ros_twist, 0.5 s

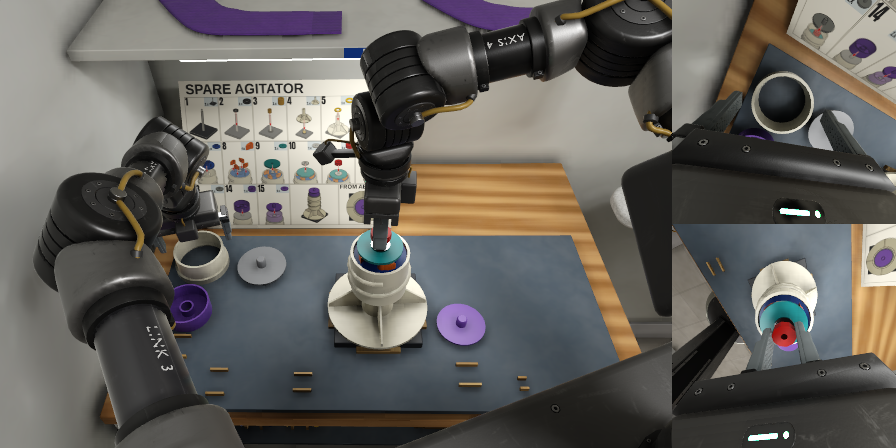R 517 -12 223, -1 0 -100, 90 -43 -1, 30. L 738 263 86, 26 -2 -97, -9 -100 0, 110. Base. Camera 27 221 814, 65 -22 -73, -34 -94 -2

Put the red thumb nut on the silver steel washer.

right_twist: {linear: {x: 0.001, y: 0.000, z: -0.014}, angular: {x: 0.00, y: -0.02, z: 0.00}}
right_gripper: {position: 0.019}
left_twist: {linear: {x: 0.000, y: 0.000, z: 0.000}, angular: {x: 0.00, y: 0.00, z: 0.00}}
left_gripper: {position: 0.110}
cmd_vel: {linear: {x: 0.000, y: 0.000}, angular: {z: 0.000}}
